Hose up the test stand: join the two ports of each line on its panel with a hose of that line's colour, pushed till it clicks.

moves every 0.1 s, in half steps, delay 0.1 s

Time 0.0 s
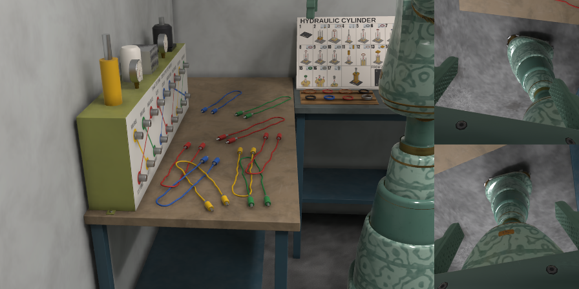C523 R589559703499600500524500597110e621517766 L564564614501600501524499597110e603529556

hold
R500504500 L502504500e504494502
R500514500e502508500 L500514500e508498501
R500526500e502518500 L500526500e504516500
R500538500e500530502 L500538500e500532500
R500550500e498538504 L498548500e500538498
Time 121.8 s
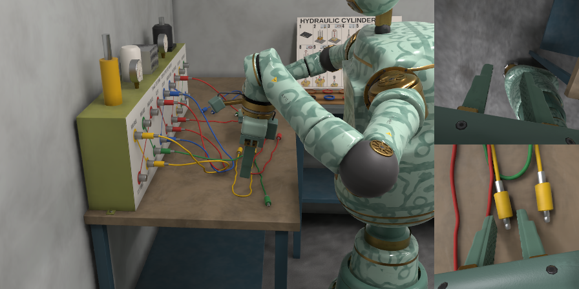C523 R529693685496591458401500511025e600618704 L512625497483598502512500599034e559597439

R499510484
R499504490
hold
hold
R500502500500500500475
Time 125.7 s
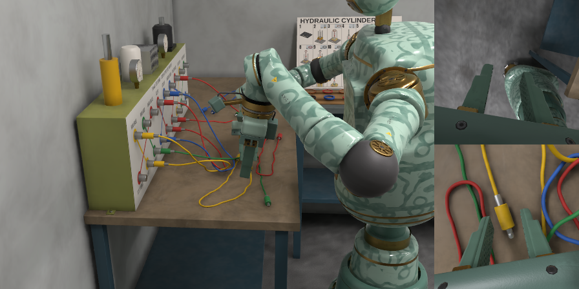C523 R522687650496595468401500511034e589626699 L512625497483598502512500599034e559597439

R510424477524498496500
R514450439510496499500
R520480405494494500500
R523498389486492499500
R524502387482494501500
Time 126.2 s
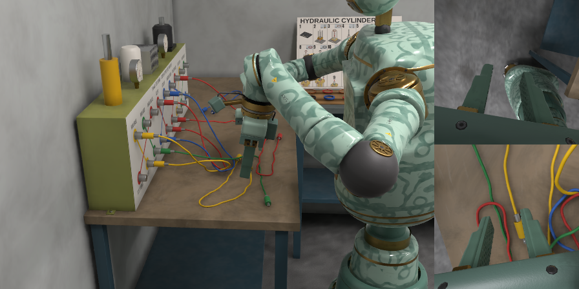C523 R525674634498597477400500508034e581623697 L512625497483598502512500599034e559597439

R524504387482494501500
R523502389482494501500
R521502397482494499500
R520502411484494499500
R514502435488496501500
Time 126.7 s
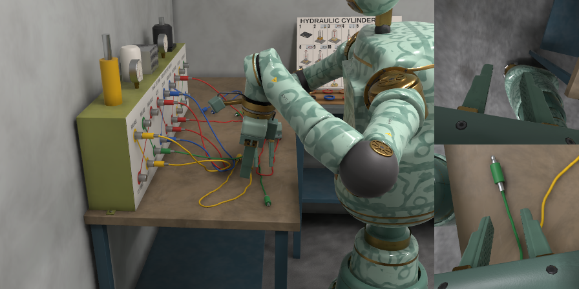C523 R531675605499592462400500502034e571633687 L512625497483598502512500599034e559597439

R509500460494498502500
R505500482
R500500496498500500500
hold
hold
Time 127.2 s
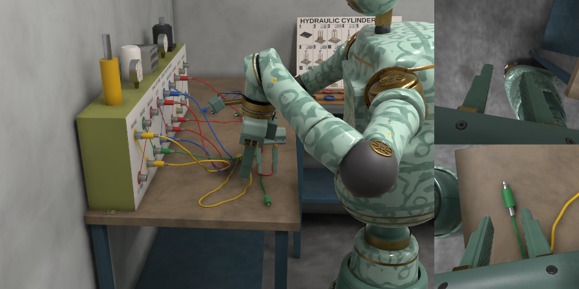C523 R532676597500591458400500501034e569637682 L512625497483598502512500599034e559597439

R500510494500498500500
R499524488
R499544478500498500500
R498560472500496500500
R498564472
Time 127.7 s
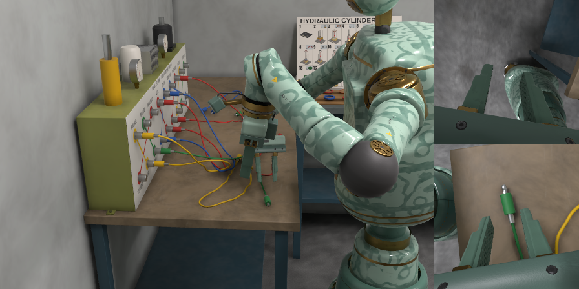C523 R532683593501591458400500499034e569641679 L512625497483598502512500599034e559597439

R497558478500498502500
R501544486
R503530492
R500514496
hold
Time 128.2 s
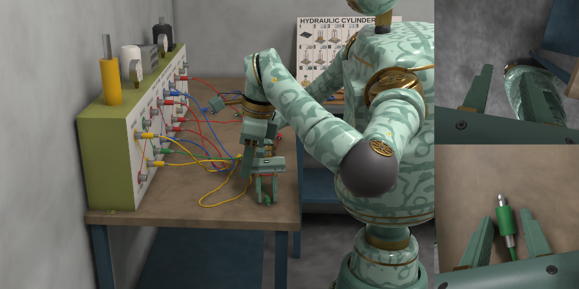C523 R532696589501591458400500497033e571648673 L512625497483598502512500599034e559597439

R500502500
R500502500500500500467
hold
hold
hold
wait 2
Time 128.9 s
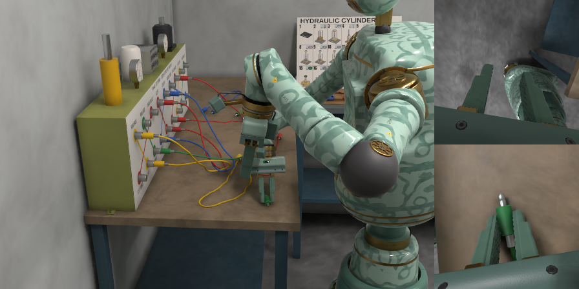C523 R532696589501591458400500497017e571648673 L512625497483598502512500599034e559597439

R500490502
R500474506
R499448512e489482513
R501428516
R503416522504504498500
R500412528508512499500
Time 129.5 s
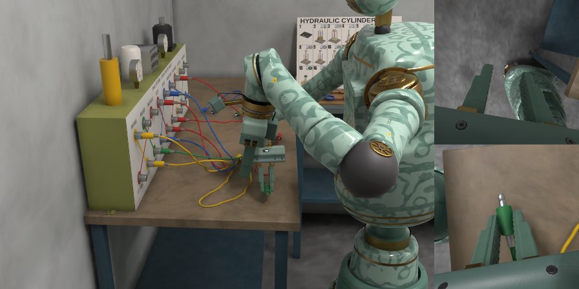C523 R532685591501591458400499497017e569644676 L512625497483598503512500599034e559598439

R499418538514526497500
R499428546522538495500
R499438550526544494500
R499444550526546494500
R497446550525548492500
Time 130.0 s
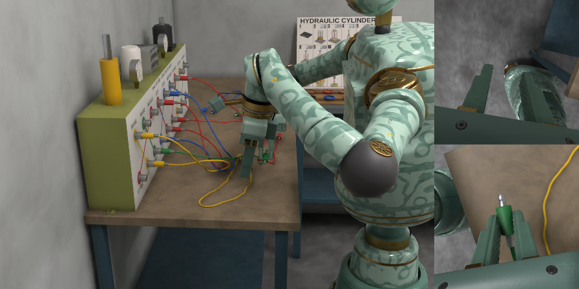C523 R531664602493596473403500525017e560626683 L512625497483598502512500599034e559598439

R491446547521550489500
R473448540515550491500e480436505
R452452533508552495500e486450501
R428458523500554500500
R411464516493552508500
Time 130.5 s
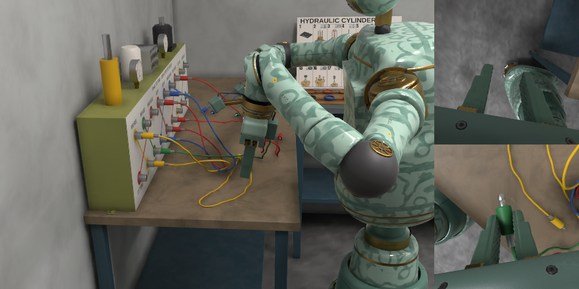C523 R525650613492599491425500566017e554608685 L512625497483598502512500599034e559597439

R401468511491550513500
R397468509491550517500
R395468509491550519500
R393466509493550520500e476494474
R393468511495550520500e470496466
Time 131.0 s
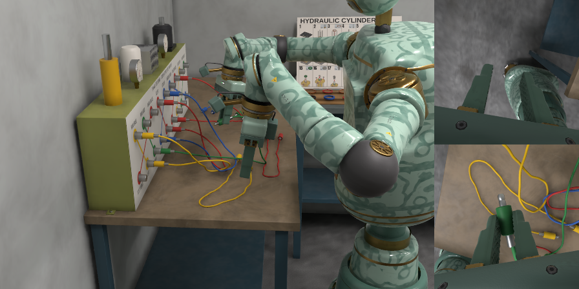C523 R498641617477597491465500594017e550603682 L512625497483598502512500599034e559597439

R395472511497550520500
R399484511499544520500
R405500512501536516500
R421522509501522512500
R439536506501510508500
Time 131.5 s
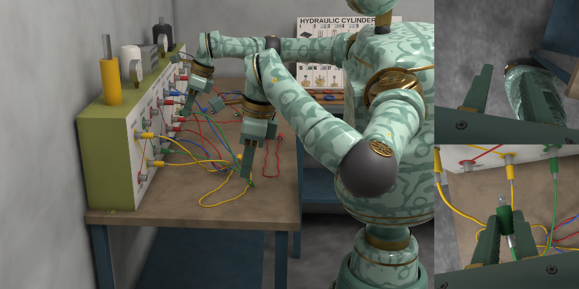C523 R470636621461592503507500600017e541601671 L512625497483598502512500599034e558598439

R460536505500504504500
R476526502
R490514501
hold
hold
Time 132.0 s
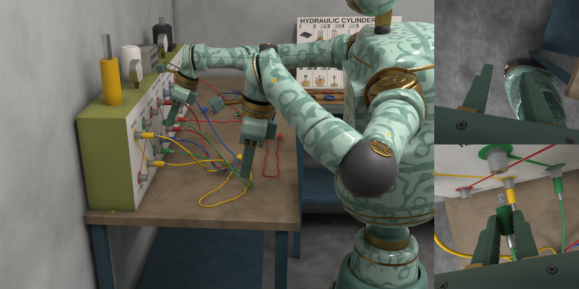C523 R460644622458591505512500599017e539606665 L512625497483598502512500599034e558598439

hold
R500500500
R496500502
R488502503500500502500
R480504507502502504500
R476506506
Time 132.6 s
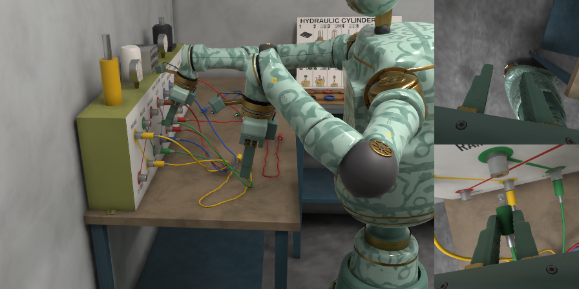C523 R459644623458590505512500599017e538606664 L512625497483598502512500599034e559598439

R478504505500500502500
R482500503
R484498503500500502500
R486496503
R488498501
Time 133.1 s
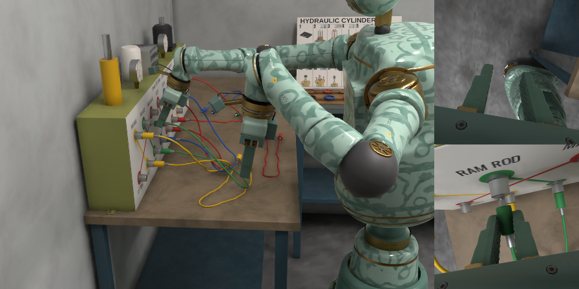C523 R453645624456590506513500599017e537606661 L512625497483598502512500599034e558598439

hold
hold
hold
R490500501
R486500501
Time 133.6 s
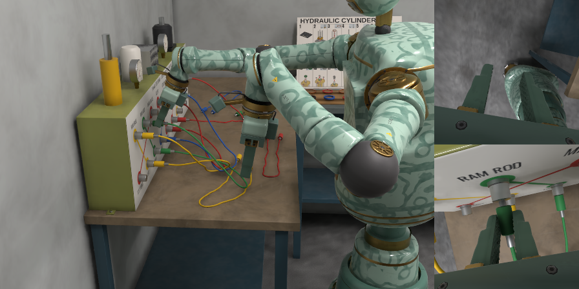C523 R452645624457590506513500599017e536606660 L512625497483598502512500599034e559598439

R480500503
R474500502
R472500504
R470500504
hold
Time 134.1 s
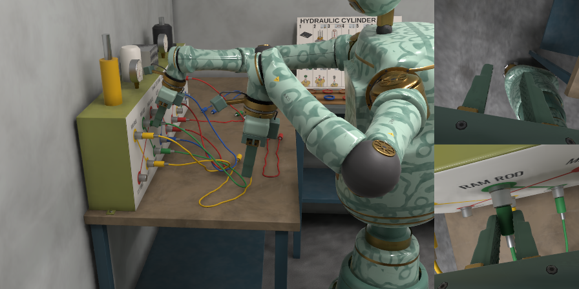C523 R451645625458591506513500599017e535605657 L513625497482598502512500599034e559598439

hold
R482500503
R488500501
R494500502
R500500500
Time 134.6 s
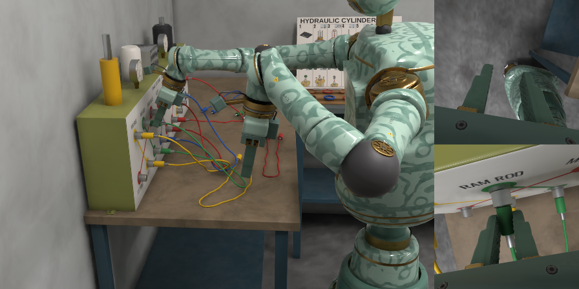C523 R451645625458590506513500599017e535606658 L512625497483598502512500599034e559598439

hold
hold
hold
R500500498500500502517 L500508502500506500500
R500498500 L500516502500512500500
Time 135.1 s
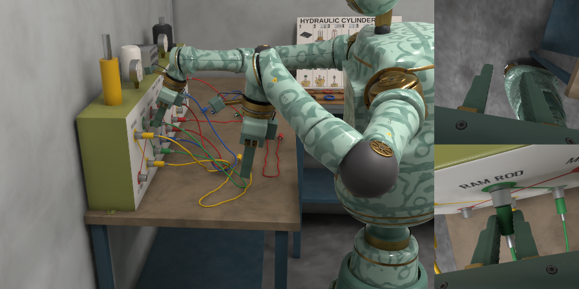C523 R451645625457590506513500599017e536606659 L512625497483598503513500599034e558598439

R506490498 L502532504500522502500
R512476499 L502546506500534502500
R522454497 L501558508500542502500
R528434498 L501566510502548502500
R526416500 L501568510502550504500
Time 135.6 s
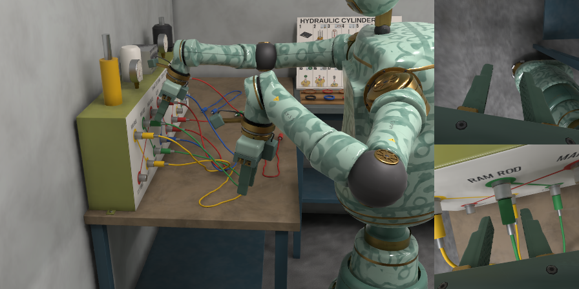C523 R454638624456590506513500599034e536604661 L512638498483598508541500591034e562601438

R528410506500500498500 L501568510502550504500
R551434521500500494500 L501568510500550502500
R576464539499500490500 L503568510500550502500
R591488550499500488500 L503568512502550504500
R597502553499500488500 L503568510502550504500
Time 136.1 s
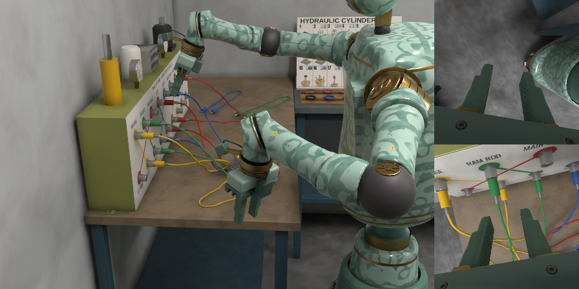C523 R468621630459591505513500599034e540594670 L512658501487598517578500562034e566606437

R597506553499500488500 L503568508502550502500
R597508553499500488500 L503568508502548500500
R599508553499500486500 L501562508502544502500
R599508553499500486500 L501552508502538502500
R599508551499500488500 L504536504500526502500
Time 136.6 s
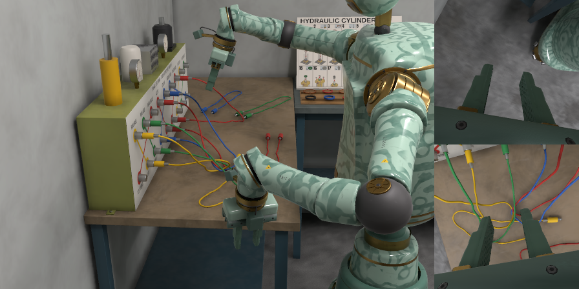C523 R494623643468595504513500599034e557592690 L512676503495597523597500523034e566614439

R597508551499500488500 L502520502500516500500
R597508551499500486500 L502508502500508500500
R597508551499500486500
R589506548501500488500
R577504541501500490500
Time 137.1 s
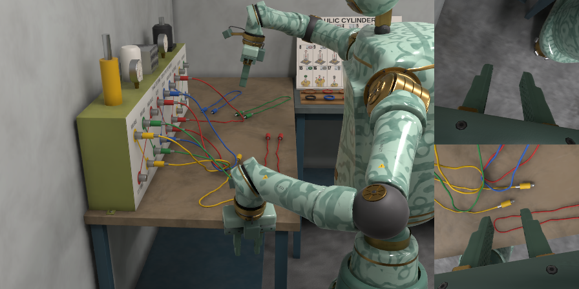C523 R520625657478597503513500599034e580591703 L513680504497597524599500512034e565618440

R556504528499500492500
R533504516498500494500
R515502509
hold
hold
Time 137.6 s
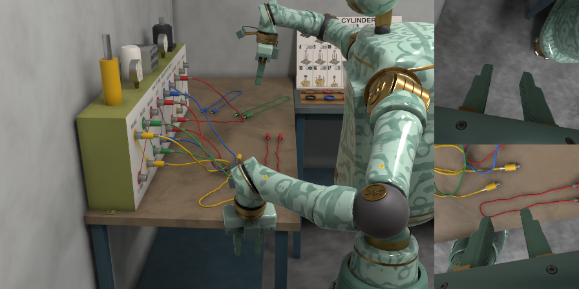C523 R531625662482598502513500599034e593591707 L513680504497597524599500512034e565618440

hold
B500499500
B500495500
L500500500 B501489500
B502483500
B503478500
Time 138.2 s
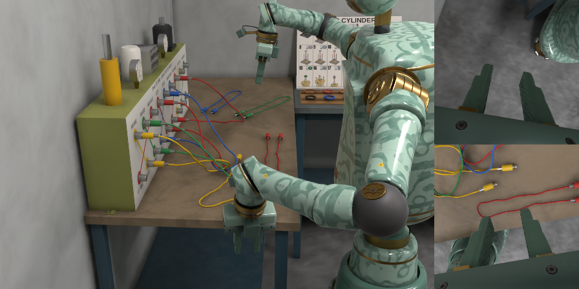C523 R531625665482598502513500599034e593591709 L513680507497597524599500512034e565618442

B503473500
B503467501
B504462501
B504458500
B505454500
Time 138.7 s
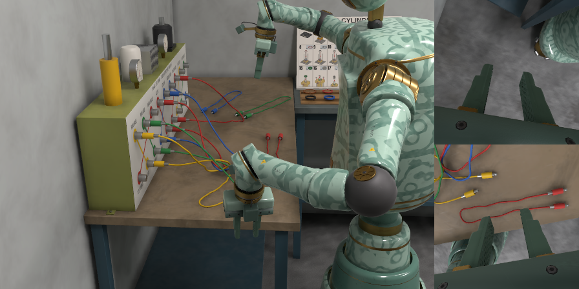C523 R531625683482598502513500599034e593591725 L513680525497597524599500512034e566618459

B505450500
B505447501
B506444501
B506442500
B506440500
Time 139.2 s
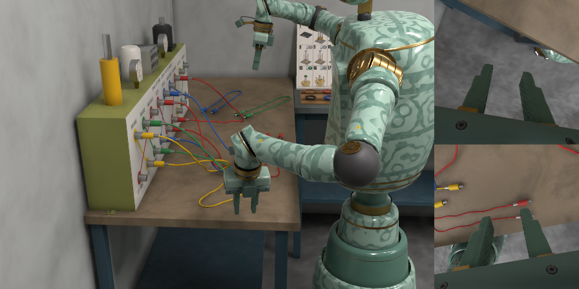C523 R532625712482598502512500599034e594591753 L514680554497597524599500512034e567618487

B506439501
B507438501
B507437500
B506438500
B506439501
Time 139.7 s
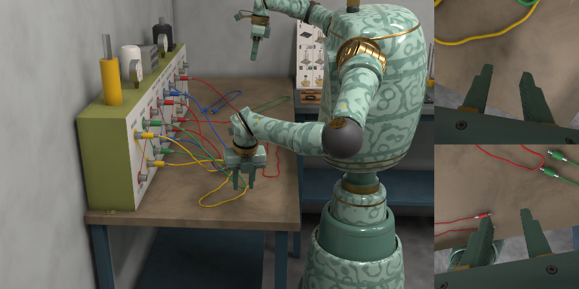C523 R532625746483598502512500599034e594591787 L514680588497597524599500512034e567618521

B506440501
B506442500
B506445500
B505448500
B505451501
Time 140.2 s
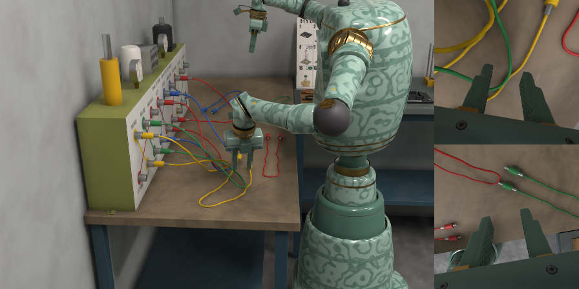C523 R532625778483598502512500599034e595591820 L515680620497597524599500513034e568618553

B505455501
B504460500
B503464500
B503469500
B503474500
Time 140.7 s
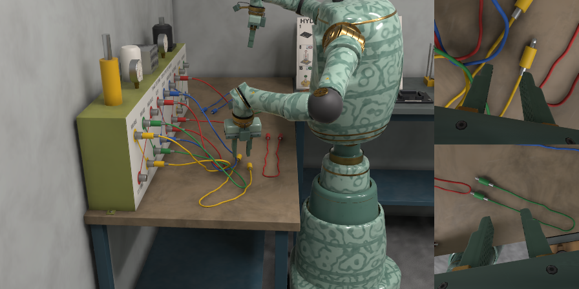C523 R533625801483598502512500599034e595591844 L516680643497597524599500513034e569618577

B502480500
B502485500
B501491500
hold
hold
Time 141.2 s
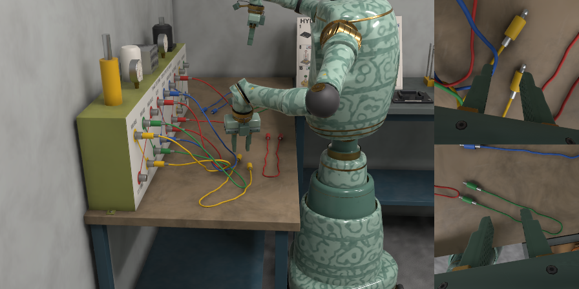C523 R533626810483598502512500599034e595591854 L516680652497597524599500513034e569618588

hold
hold
hold
hold
hold
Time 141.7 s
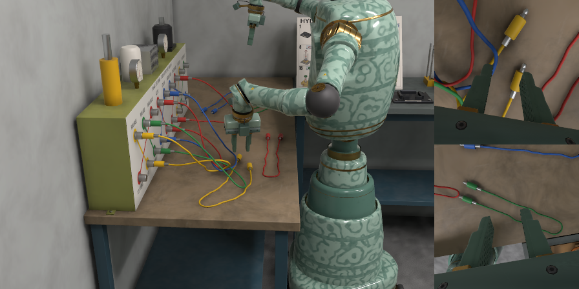C523 R533625810483598502512500599034e595591854 L516680651497597524599500513034e569618588

L504498502504500500500
L506498506510502501500
L505498508520502503500
L504498506528500504500
L502496506532500504500
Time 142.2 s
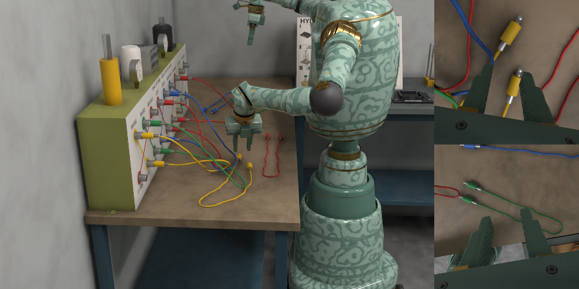C523 R533625810483598502512500599034e595591854 L517680653496594534599500512034e571616586

L499494508536500504500
L499494508534500504500
L500494506530500504500
L500496504522500503500
L500498502514500503500
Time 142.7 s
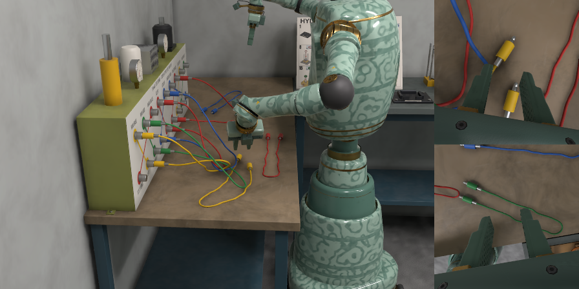C523 R533625810482598502512500599034e595591854 L516679654492579560599500513034e577610583

L500498502
hold
hold
hold
L499508508
L497518518500498500503
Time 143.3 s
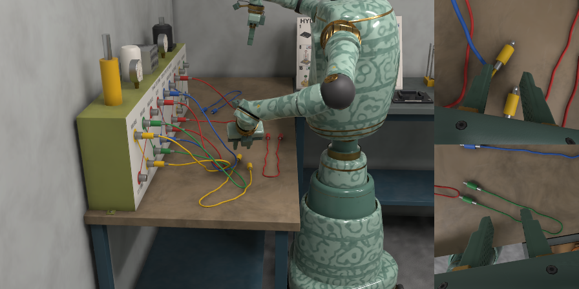C523 R533625810482598502512500599034e595591854 L516679655492577564599500513034e578610583

L494534532
L491546543500496500500
L491550543
L494548534
L497538522500498500500
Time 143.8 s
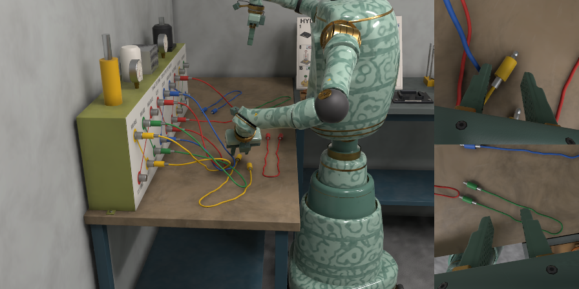C523 R533625810483598502512500599034e595591854 L514689663491577563599500515037e575623588

L499526512
L502514504
L504510500500500500463
hold
hold
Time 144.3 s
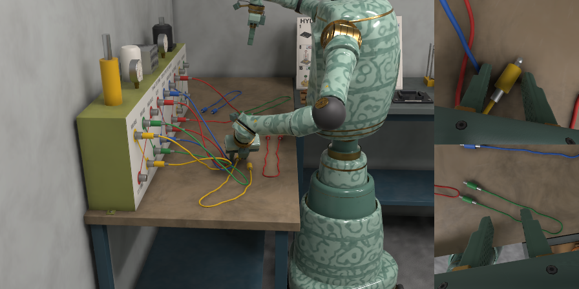C523 R533625810482598502512500599034e595591854 L514694667489576564599502516037e574628590

hold
hold
hold
hold
hold
L508498501
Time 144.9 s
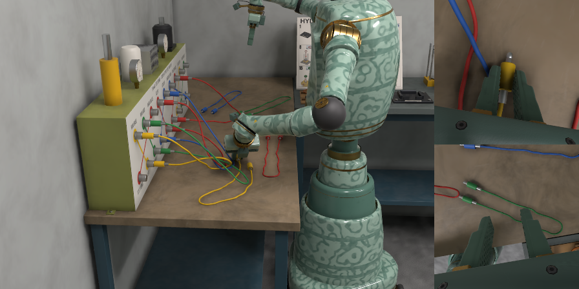C523 R533625810483598502512500599034e595591854 L513694667488576564599502516017e574628590

L510486503
L513466515
L518454531
L524466554
L531484572502500500500
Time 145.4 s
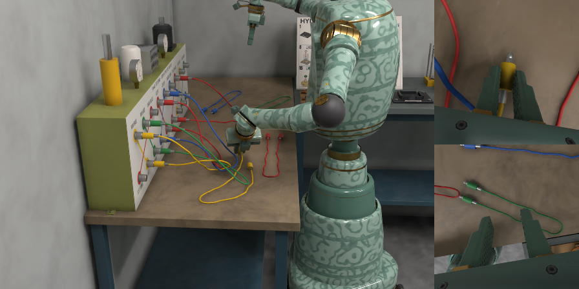C523 R533625809482598502512500599034e595591854 L516688670489577563599500516016e574625589

L531496576504500500500
L529504568
L521520546
L510534523
L504534506
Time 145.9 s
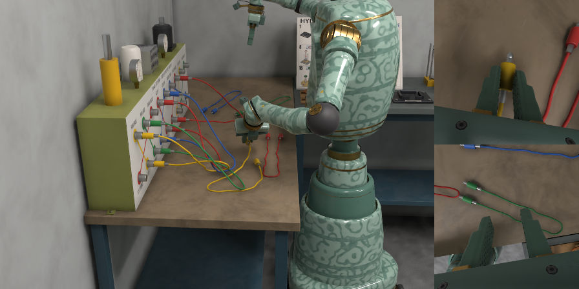C523 R533625810482598502512500599034e595591854 L523688688490576564599500515016e571634595

L502526500500500500510
L502514500
hold
hold
L500500498
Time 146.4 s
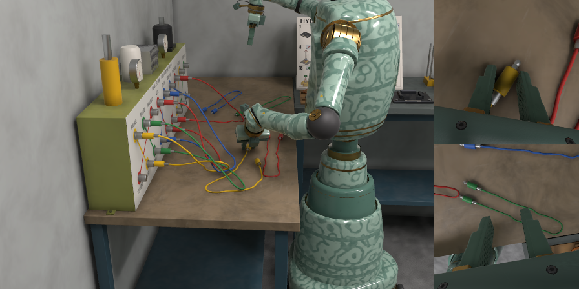C523 R533625810482598502512500599034e595591854 L524694689490576564599500516026e572637597

L500504496
L500508496498500500500
hold
hold
hold
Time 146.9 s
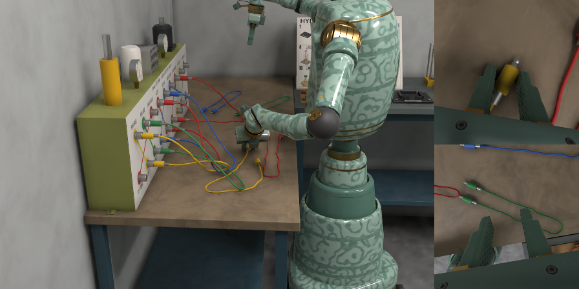C523 R533625810482598502512500599034e595591854 L524695688490576564599500516026e572637597

L500502500500500500490
L500502500500500500490
L500502500500500500491
L500502500498500500491
L500502500498500500491
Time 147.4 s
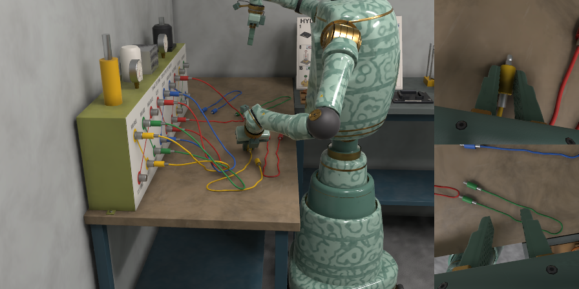C523 R533625810482598502512500599034e595591854 L524695688490576564599500515017e572637597

hold
hold
hold
L500490496
L501474490
L503450484
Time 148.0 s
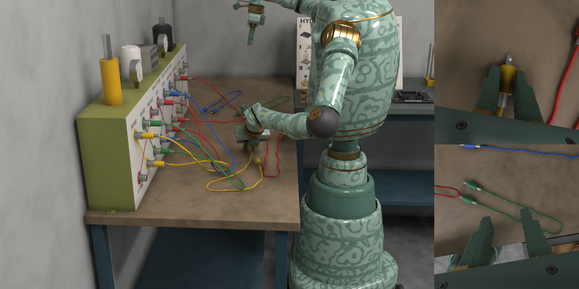C523 R533625810483598502512500599034e595591854 L524693688490577563599500515017e572637596

L505430480502498500500
L497418488502490500500
L484414505500480500500
L466430534500466500500
L452448557500454498500
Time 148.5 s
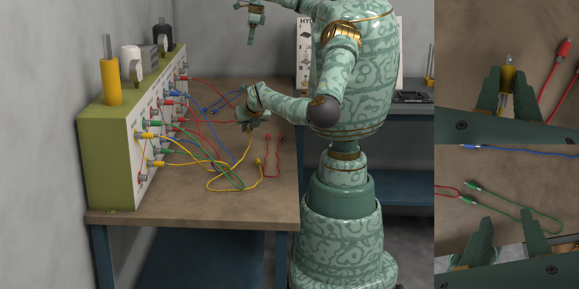C523 R533625809482598502512500599034e595591854 L521673686482577561596501527017e571627591

L445458568502446500500
L443462570502444500500
L443462568502444500500
L445464568502444500500
L447464569502444500500
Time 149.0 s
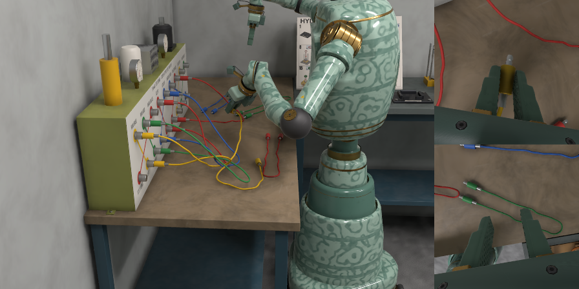C523 R533625809483598502512500599034e595591854 L506663705455577546572500570017e555642611

L447464569500444500500
L449466567500446500500
L449474567500446500500
L447502567500450500500
L450534561502458500500
